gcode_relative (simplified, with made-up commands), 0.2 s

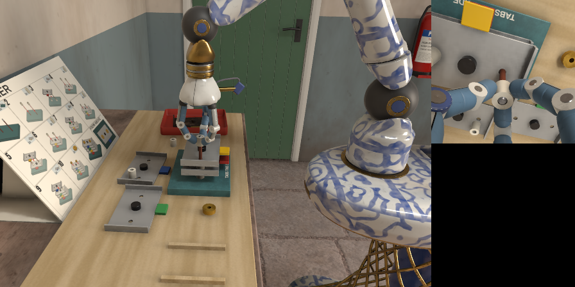R 497 45 142, 0 0 -100, 24 97 0, 14, tips 0 -15 146, 13 8 146, -13 7 146. Base. Camera 440 758 487, 3 -89 -45, -100 -4 2

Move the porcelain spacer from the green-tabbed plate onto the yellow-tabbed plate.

G91 G1 X-0.7 Y-0.5 Z-21.0 A0.0 B0.0 C0.0 S0.4
